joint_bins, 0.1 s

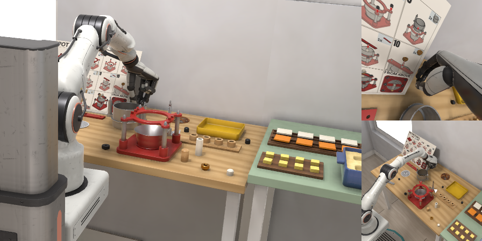R joints -3 57 50 -41 51 35, 910 -8 70, 0 1 -100, 86 -50 0, 8, tips 22 50 176, 35 79 178, 10 80 178, -14 58 81, -31 59 73. Torso joints 486. Base. Camera -944 -441 596, 95 13 -30, 16 -98 8

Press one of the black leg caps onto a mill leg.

129 114 145 128 125 130 0 128 128 128 128 128 128 128 128 128 128 128 128 128 128 128 128 128 128 128
